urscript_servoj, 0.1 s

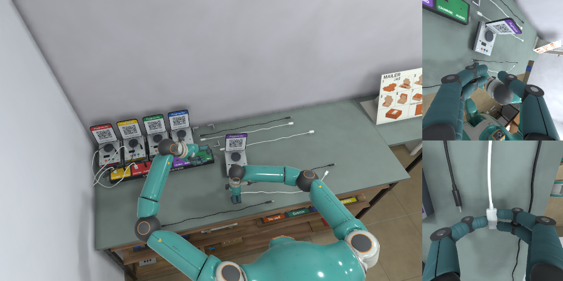R joints 97 17 -73 70 -101 85 71, 502 79 24, 2 1 -100, -100 -2 -2, 12, tips 0 -16 128, 12 14 130, -12 14 130. L joints 91 71 -47 80 -61 77 -46, 591 194 297, 18 -66 -73, 14 -72 69, 17, tips 0 18 146, 12 -17 146, -12 -17 147. Torso joints 440. Base. Camera -122 320 1388, 58 -12 -80, -22 -98 -1
servoj([1.6972, 0.3032, -1.2809, 1.2149, -1.7699, 1.4901, 1.2344]) # right
rq_move(230) # right
set_thumb([0.000, -0.016, 0.128]) # right
set_index([0.012, 0.014, 0.130]) # right
set_middle([-0.012, 0.014, 0.130]) # right
servoj([1.5828, 1.2324, -0.8139, 1.3966, -1.0706, 1.3444, -0.8014]) # left
rq_move(220) # left
set_thumb([0.000, 0.018, 0.146]) # left
set_index([0.012, -0.017, 0.146]) # left
set_middle([-0.012, -0.017, 0.147]) # left
set_torso([0.440])
set_base([0.000, 0.000, 0.0000])

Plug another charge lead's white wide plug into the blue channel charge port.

servoj([1.6755, 0.4703, -1.2359, 1.4635, -1.7934, 1.4321, 1.2345]) # right
rq_move(255) # right
set_thumb([0.000, -0.012, 0.127]) # right
set_index([0.012, 0.010, 0.129]) # right
set_middle([-0.012, 0.010, 0.129]) # right
servoj([1.5867, 1.2277, -0.8177, 1.4479, -1.0833, 1.3185, -0.7509]) # left
rq_move(219) # left
set_middle([-0.012, -0.017, 0.146]) # left
